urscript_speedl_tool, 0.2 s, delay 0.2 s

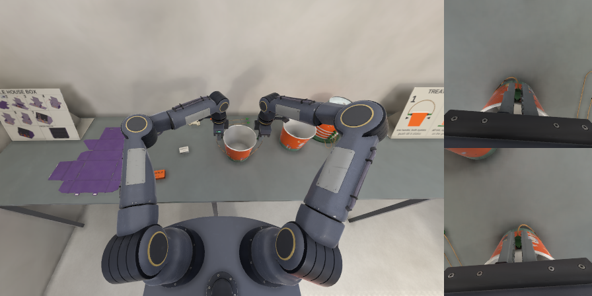R 198 637 517, 1 100 0, -2 0 -100, 10. L -15 636 524, -1 100 1, 1 -1 100, 10. Base. Head 0 54. Camera 776, 0 81 58, 100 0 0

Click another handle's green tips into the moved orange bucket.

speedl(in_tool([0.000, 0.000, 0.007, 0.00, 0.00, 0.00]), a=5) # right
rq_move(255) # right
speedl(in_tool([-0.001, -0.002, 0.006, 0.00, 0.00, 0.00]), a=5) # left
rq_move(255) # left
set_base([0.000, 0.000, 0.00])
set_head([0.00, 0.00])
